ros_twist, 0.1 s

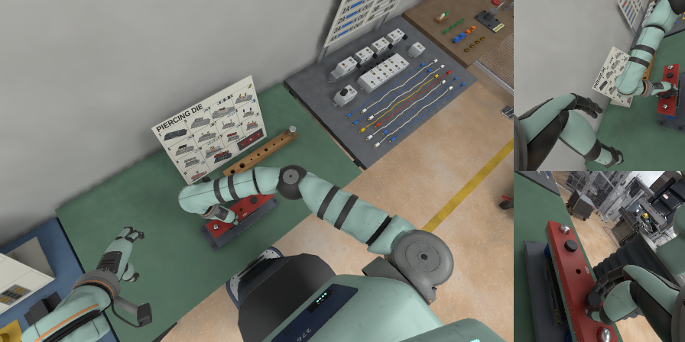R 383 4 990, 1 0 -100, -86 -50 -1, 22, tips 12 23 104, 20 57 105, 6 57 106. L 380 224 1290, 0 0 -100, -87 50 0, 66, tips 12 0 104, 20 -79 105, 5 -79 105. Base. Camera 244 64 1844, 24 -27 -93, -60 -80 8

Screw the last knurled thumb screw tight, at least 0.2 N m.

right_twist: {linear: {x: 0.002, y: 0.001, z: -0.008}, angular: {x: 0.08, y: 0.01, z: -1.84}}
right_gripper: {position: 0.007}
right_thumb: {thumb_x: 0.000, thumb_y: 0.000, thumb_z: 0.000}
right_index: {index_x: 0.000, index_y: 0.000, index_z: 0.000}
right_middle: {middle_x: 0.000, middle_y: 0.000, middle_z: 0.000}
left_twist: {linear: {x: 0.000, y: 0.000, z: 0.000}, angular: {x: 0.00, y: 0.00, z: 0.00}}
left_gripper: {position: 0.066}
left_thumb: {thumb_x: 0.000, thumb_y: 0.000, thumb_z: 0.000}
left_index: {index_x: 0.000, index_y: 0.000, index_z: 0.000}
left_middle: {middle_x: 0.000, middle_y: 0.000, middle_z: 0.000}
cmd_vel: {linear: {x: 0.000, y: 0.000}, angular: {z: 0.00}}
